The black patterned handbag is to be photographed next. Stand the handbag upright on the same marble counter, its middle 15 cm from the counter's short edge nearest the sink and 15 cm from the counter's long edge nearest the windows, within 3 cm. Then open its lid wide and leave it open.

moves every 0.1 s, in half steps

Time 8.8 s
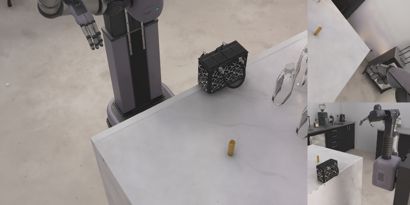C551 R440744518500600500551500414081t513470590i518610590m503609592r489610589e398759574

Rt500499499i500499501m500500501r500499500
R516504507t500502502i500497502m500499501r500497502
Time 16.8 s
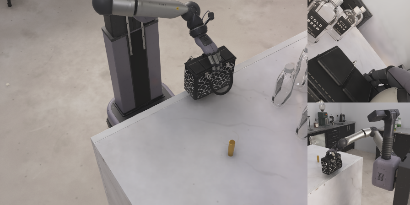C551 R537803536508599487551484415077t512494604i518585605m503582605r489582602e449747562

R419490418e417520485
R417492419e420524488
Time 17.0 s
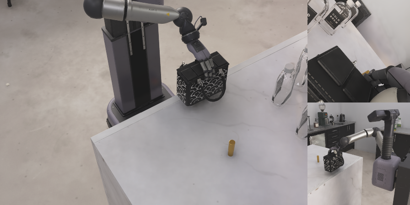C551 R530802529508599487551484415077t512494604i518585605m503582605r490582602e441749560

R417492419m501482498r501493501e424526491
R419492418e429528493
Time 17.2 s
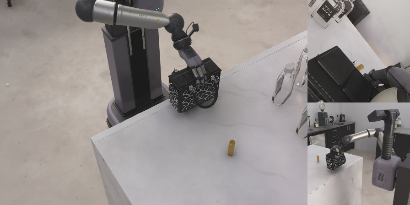C551 R523802521508599487551484415077t512494604i518585605m503582605r490582602e434752559

R419492418e435528498
R419492418e440530500
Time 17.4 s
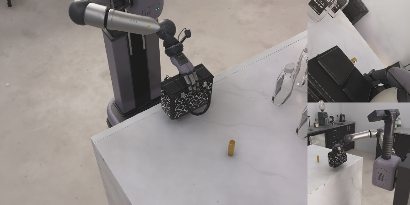C551 R515802514508599487551485415077t512494604i518585605m503582605r490582603e428754559

R419492418498502501500e444532500
R419492420
